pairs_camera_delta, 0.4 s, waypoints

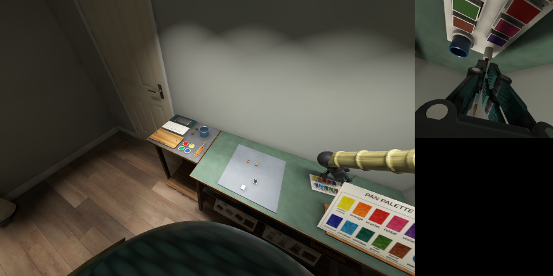R 813 244 818, 75 56 35, 19 -68 70, 7. Camera 825, 0 -72 -69

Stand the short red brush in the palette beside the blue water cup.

position x=+0 y=+2 z=+2 grip=-7
